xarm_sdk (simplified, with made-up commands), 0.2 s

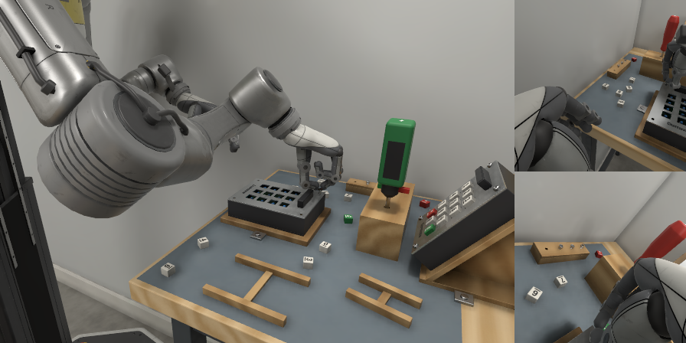R 591 -127 942, 10 -1 -99, 99 -12 10, 0, tips 18 42 122, 19 60 125, 7 47 74, -11 45 66. L 377 75 980, 5 -59 -81, -98 -17 6, 104, tips 9 10 133, 25 -112 135, 6 -113 135, -11 -113 131. Base. Camera 361 -742 1230, 15 92 -36, 99 -16 1
right.set_servo_cartesian([590.8, -126.9, 942.5, 174.1, -0.1, 83.1])
right.set_gripper_position(0)
right.move_thumb(18.2, 41.7, 121.9)
right.move_index(19.3, 59.5, 124.7)
right.move_middle(7.0, 47.0, 73.9)
right.move_ring(-10.6, 44.6, 66.1)
left.set_servo_cartesian([376.9, 75.3, 980.1, 175.5, -36.0, -77.6])
left.set_gripper_position(850)
left.move_thumb(8.8, 10.0, 133.1)
left.move_index(24.9, -112.4, 134.9)
left.move_middle(6.5, -112.6, 135.3)
left.move_ring(-11.3, -113.2, 131.3)
base.move(0.0, 0.0, 0.0)

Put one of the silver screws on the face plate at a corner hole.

right.set_servo_cartesian([590.5, -127.3, 940.0, 174.1, 0.0, 83.0])
right.set_gripper_position(2)
right.move_thumb(19.1, 45.5, 120.8)
right.move_index(19.4, 55.4, 122.1)
right.move_middle(6.9, 47.0, 73.8)
left.set_servo_cartesian([377.2, 75.2, 980.1, 175.5, -35.9, -77.7])
left.move_thumb(8.8, 9.9, 133.1)
